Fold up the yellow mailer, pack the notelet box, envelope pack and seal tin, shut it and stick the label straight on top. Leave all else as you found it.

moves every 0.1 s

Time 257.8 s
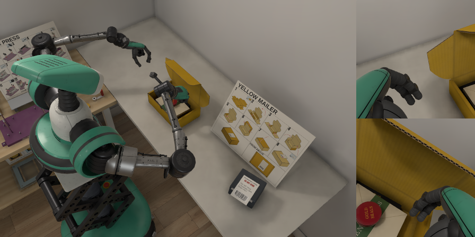C552 R497775491489598515580500560044t515517625i524576625m506576625r490540566l478539559e499749387 L452769554524591468420500440038t515480624i523426625m506427625r490460566l478461560e335732544

R527487463510500508500t500503500m500497500e496494441 L505495505497499498500
R528487468511501509500e492493449 L507493506496499497500
R530486475512502509500t501513498i499494499m500494498r500500498l501500499 L510492507495498496500
R532485484512504509500t500502500i500499500m500499500r500500499l501500500 L513491509494497494500
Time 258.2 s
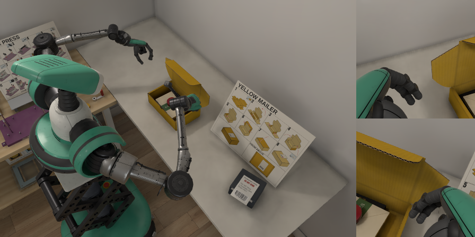C552 R508769478478592531581499559034t515522624i524572625m506572625r490540566l479539559e496746365 L455766556529588463421500439038t515480624i523426625m506427625r490460566l478461560e337732545

R534485492513505509500t500498500i500501500m500502500r500500501l500500501 L516490511493496493500e509499503
R535484499513505509500m500503501r500500501l500500501 L519489512491495492500
R535484503513506509500 L520488513490494491500
R535484504514506509500 L520488513489494490500
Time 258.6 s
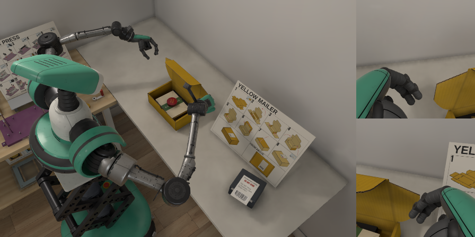C552 R523762477469581550585500553037t515521624i524573625m506573625r490540566l479539560e494746360 L463761561541579454425500433038t515480624i523426625m506427625r490460566l478461560e342733547

R535485505514506509500 L520488512490494490500
R530489507512506507500 L520492508491494491500
R521495509510505506500 L520497503493495493500
R508504513506503504500 L519506496496497496500
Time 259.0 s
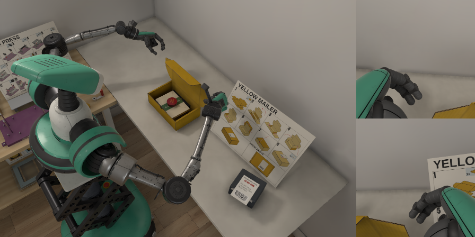C552 R535756480465567566589501546038t515521624i524573625m506574625r490540566l479539560e494748363 L473757564554566448431500428038t515480624i523426625m506427625r490460566l478461560e348735548

R497511516503501501500 L516513491498499498500
R495510512 L509510492
hold
L500499498
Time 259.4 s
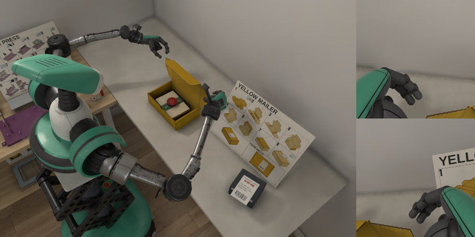C552 R535760485465564568589500546038t515521624i524573625m506574625r490540566l479539560e495751366 L477761561556564447432499427038t515480624i523426625m506427625r490460566l478461560e351736548

hold
hold
R497506506t500503500i500498500m500497500 L504506495t500498500i500502500m500502500
R493512512500499500500t500505500i500496500m500495500 L508512489500499500500t500496500i500504500m500505500
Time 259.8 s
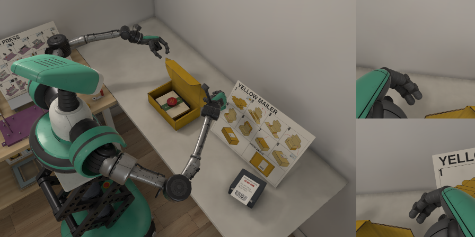C552 R534760485465565568589500545037t515521624i524573625m506573625r490540566l479539560e495751366 L478761561556564447432499427038t515480624i523426625m506427625r490460566l478461560e351736548

R491515516t500505500i500496500m500495500 L512516486t500496500e507501501
R491515516t500504500i500496500m500495500 L513515487t500496500i500504500m500505500
R494510510t500503500i500496500m500495500 L509509491t500497500i500504500m500505500
R498503503t500503500i500496500m500495500 Lt500497500i500504500m500505500
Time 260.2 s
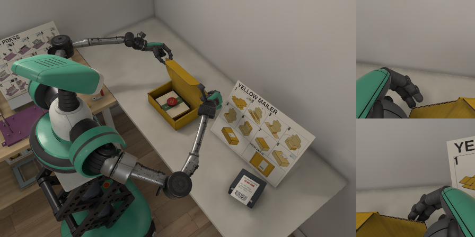C552 R531766492464565568589500546025t515527624i524567625m506566625r490540566l479539560e495754370 L483767555556564448432499426026t516475624i523432625m506434625r490460566l478461560e355737549

Rt500504500i500496500m500495500 Lt499497500i500504500m500505500
Rt500504500i500496500m500495500 Lt499496500i500504500m500505500
Rt500504500i500496500m500495500 Lt500496500i500504500m500505500
Rt499504500i500496500m500495500 Lt500496500i500504500m500505500
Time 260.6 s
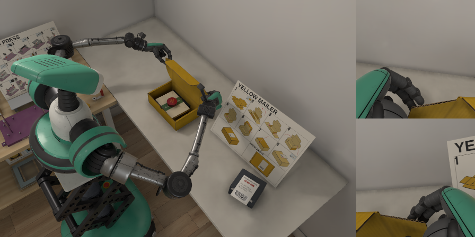C552 R531766492465565568589500546014t516531624i524562625m506559625r490540566l479539560e495754370 L483767555556564448432499426016t515470624i523437625m506441625r490460566l478461560e355737549

Rt499504500i500495500m500495500 Lt500496500i500504500m500505500
Rt500504500i500495500m500495500 Lt500496500i500504500m500505500
Rt500504500i500495500m500494500 Lt500496500i500504500m500505500
R499499499500501500500t500504500i500495500 L499499500501499500500t500496500i500504500m500504500
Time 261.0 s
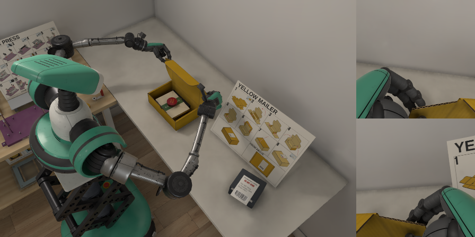C552 R531766492465565568589500546004t515536624i524556625m506554626r490540566l479539560e495754370 L483767555556564448432499426006t515466624i523442625m506447625r490460566l478461560e355737549

R496500498500507499500t500504500i500495500m500500499e500496493 L497500498501493500500t500496500i500504500
R493500496500514498500t501506498i499498499m500496498 L494501495501486499500t500501500i500505500m500501500
R491500495501517498500t502516494i498494497m499490495r500500497l500500498 L493501492502483498500i500505500
R491500495502517498500t503526488i497489494m498483491 L493501491502483498500t501488496i499504498m499507496r500500499l501500499
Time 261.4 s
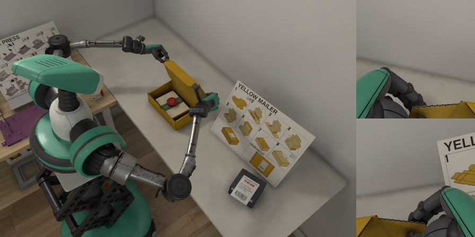C552 R529766491478565573595498530000t515539624i523552625m507554626r490540565l479539559e494754367 L481768554565564460446502416003t515466625i524448626m507447626r490460566l478461560e351737548

R491500496501517498500t504528486i497489494m498482489r500500497l501500497 L495500492502483499500t502476491i498507495m499512493r500500497l501500497
R491500497500517498500i498489495m498481490r500500497 L495500492502483499500t504469486i497510494m498516490
R490500498500518499500r500500497l501501498 L495500492501482499500t504471487m497517490r500500497l501500497
R490501498499518499500m498481489r500500497l501501498 L495500491500482500500r500500497e510504501
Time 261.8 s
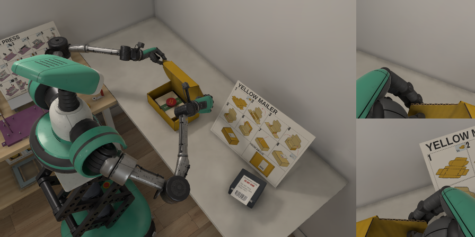C552 R526766489499564577600495505000t514540623i524551624m506554627r490540561l479539556e493758368 L479768551574564479469505405000t514461623i522450624m507447626r490460563l479461557e350740548

R489501498499517500500m499480488r500500497l500500498 L496500490500482500500m497518489l501500498e516504501
R488501499499517500500t505526488l500500498 L497501489500483501500t505474488m498519489r500500497l500500498e519505501
R487501500499518500500r500501497l500500498 L497502487500483501500
R486502501499518500500 L498502486500483501500r500499497l500499498
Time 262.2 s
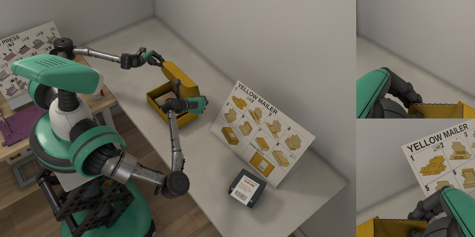C552 R523767488520565574598494479000t514541623i524551624m506554627r490540558l479540553e492763376 L476768548577564500495506400000t514460623i522449624m506447626r490461559l479461554e357742548

R485502503499517501500m498479487l500501498 L499503485499482501500
R484503504499516501500e498507532 L500503484499483501500
R483503506499513501500m498480488r499501499l500501499 L502503483499487501500i498511495r500499499l500499498
R483503507498510501500 L504504482500490502500
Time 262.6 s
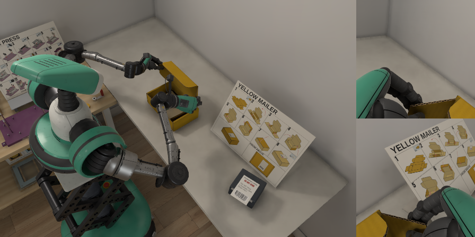C552 R517767488536564567590494457000t516540624i525552625m507552625r490541557l478541551e491766388 L475768543575564518518506402000t515461623i522449624m506448626r490459557l478460552e369745547

R483503509498508501500t504527487m498483489r500502499l500501500 L505505481499492502500
R483504510498505501500 L506505482499494502500m499516490r500499499l500499499
R488504508498502501500i495486494m498485492 L505505489e517502496
L503504495t502473487i499513494m499513492r499499499e507498499
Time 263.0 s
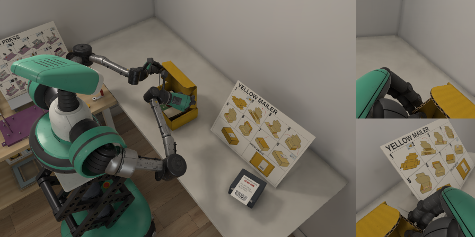C552 R512767490543565562585494448000t518539624i524553625m506550624r490543556l478542551e489768397 L477768537572565525528506404000t517461624i521448624m505451624r490458556l478458551e378747545

hold
Rt499528486
hold
R498502504t497526488i499488495m498487493 L503503497t498475489i496509496m499511494r500499500
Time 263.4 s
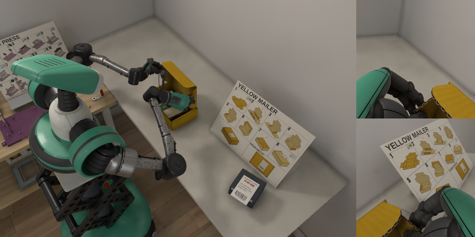C552 R512768490543566562585494448000t519539624i522553625m507550625r490543556l478542551e489768397 L476769537572565525528506404000t519462624i525448624m506451624r490458556l478458550e378747545

R493504507501499499500t496522491i499490496m498489494 L505504492501501499500t497479491i497508497m499509495
R488507509503499496500t496519492i499492496m499491495 L506507487503501497500t496482493i498507498m500507497
R486511506506498493500t495516494i499492497m501493496 L502512486506502494500t496484494i499507497m501506497
R485515502508497490500t494514495e497508489 L497516487508502490500t494486494i499507497m499506497
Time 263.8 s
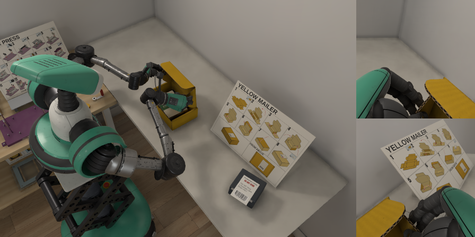C552 R509769491548560564584490446000t519540624i524556626m506551625r490543556l478542551e488770398 L477770534575559530530510405000t519462624i524444626m506450625r490457556l478458550e380749544

R485517498510497488500t493512495i499491497m500492496 L494519487509503488500t493487495e492523494
R486518497511497487500t492511495i498491497e491515484 L494519487510503488500t492489496m499506497e489529492
R487520497510497487500t491510496m499492496e485521484 L494520488511503488500t492490496i498510497e489528490
R488521497510497487500i498492497e483522484 L494521488511503487500t491490496i498510497m500505497e490526490
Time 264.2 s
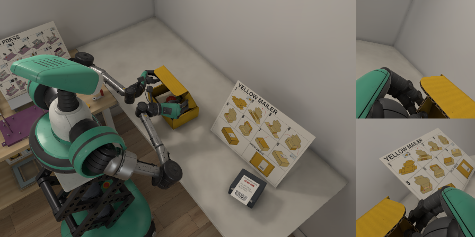C552 R504774489558538572581482444000t518539624i524557626m506552626r490543556l478542551e485776391 L473776530585538537533518407001t519462624i524441626m506449626r490457556l478458550e376760541

R489521497510497487500t492510496e483520485 L494521490511503487500e490525489
R491521496509498487500e483518486 L494521492510503488500t492491496e489524488
R495518494507498489500e484515484 L493517495509503491500e486519490
R498515492505498492500e486511484 L492513499507502494500e485514493
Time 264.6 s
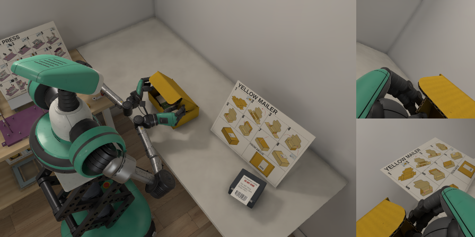C552 R501780486562516576578475442000t516539624i524556626m506552626r490543556l478542551e477783385 L469782528590516540536525410001t517462624i524442626m506449625r490457556l478458550e370769537

R500510494503498496500e492506489 L495508500504502497500m500504498e490507496
Ri498491497m500493496
Li499509497
hold
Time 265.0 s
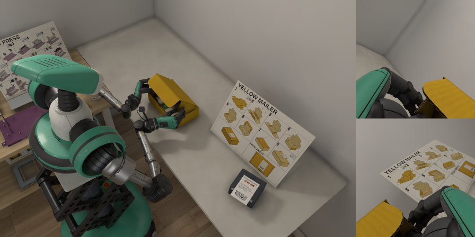C552 R501782484562511578577474442000t516538624i524555625m507551625r490543556l478542551e475785382 L467784529591511540536526410001t516462624i524444626m506450625r490457556l478458550e368771536

R500500500500500500500 L502501499
Ri499493498m499494497
hold
hold
R500500500500500500500
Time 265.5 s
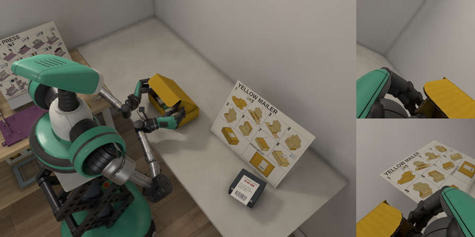C552 R501781484562510577577474441000t515538624i524555626m507551625r490543556l478542551e475785382 L467783529591511540536526410001t516462624i524444626m507450625r490457556l478458550e368771536

Lm500502499
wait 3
Rt498505498i499497499m500497499
Rt500499500i500501500m500501500
hold
Rt500499500i500502500m500502500
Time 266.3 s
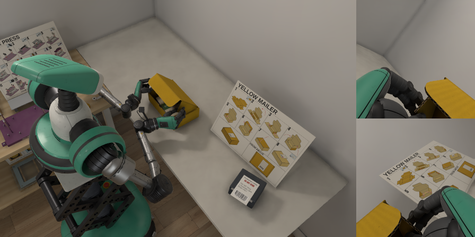C552 R501781484563509577577475441003t515537624i524556626m507553626r490543556l478542551e475785382 L467783529591511540536526410000t516462624i524444626m507449625r490457556l478458550e368771536

Rt500498500i500502500m500502500 Lt495491497i498510496
Rt500496500i500503500m500503500
Rt500491500i500509500m500513500r500499502l500500502
Rt500487500i500511498m500515499r500498506l501498505
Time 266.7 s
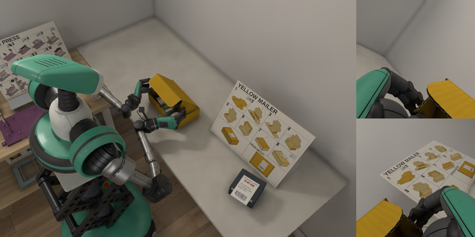C552 R501781484562510578577474441013t515532624i524562626m507559626r490543556l478542551e475785382 L467783529591511540536526410000t516462624i524445626m507449625r490457556l478458550e368771536

Rt500488500i500515498m499517499r500499504l500499503 Li497511495m499502500
Rt500494500i499512499m499508500r500499502l500498505
Ri500503500r500498504
Ri500497501m500499500l501499503
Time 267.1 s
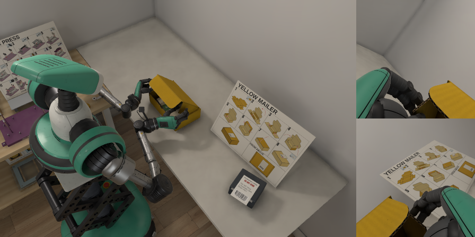C552 R501781484562510578577474441038t515522624i523576625m506574625r490540562l478539557e475785382 L467783528591511539535526410000t515462624i524446625m506449626r490457556l478458550e368771536

Rl501500502 Lm500503499
Rr500500502
Rr500501501
Rr500501501
R495500493498499501500e496503491
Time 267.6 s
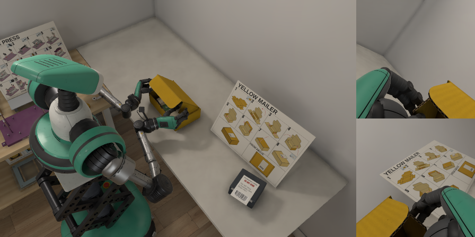C552 R501781484562510578577474441036t515522624i524573625m506573625r491540565l479539559e475785382 L467783528591511539535526410000t515462624i524446625m506450626r490457556l478458550e368771536

R487500482497499501500e490506481
R489499473
R499497469
R511494470500500500500
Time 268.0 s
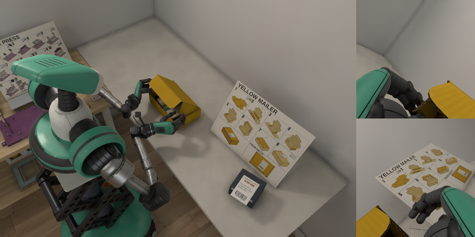C552 R498781474562513578578473443036t515522624i524573625m506573625r490540566l479539559e473785371 L467784528591512539535526410000t515462624i524446625m506450626r490457556l478458550e368771536

R521493473498499500500
R522491481495497500500
R515489491491494501500
R509487499487492501500
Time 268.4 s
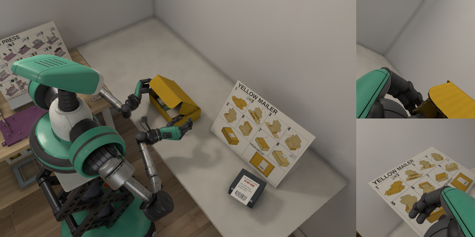C552 R505777466557519580581470449036t515522624i524573625m506573625r490540566l479539559e477776359 L467784528591512539535526410000t515462624i524446625m506450626r490457556l478458550e368771536

R506487504485491502500
R505486506485491502500e513477492
R505486506485491501500e513476493
R505487506485491501500
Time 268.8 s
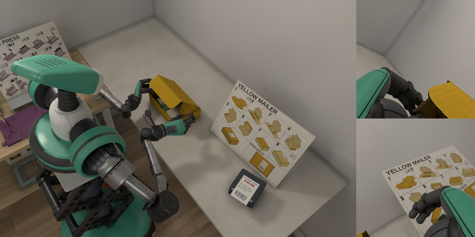C552 R507772468546538580587463468036t515522624i524573625m506573625r490540566l479539559e483766355 L468784528591512539535526410000t515462624i524446625m506450626r490457556l478458550e368771536

R505487507485490502500
R506487508485490502500
R507487508485491501500
R505486506485491501500
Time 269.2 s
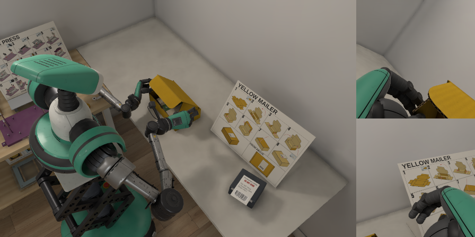C552 R509768471534557575591460489036t515522624i524573625m506573625r490540566l479539559e486758354 L467784528591512539535526410000t515462624i524446625m506450626r490457556l478458550e368771536

R503486504485490502500
R502486505485490502500
R503486507485490502500 Lt497491497i498511496
R501488511486490502500
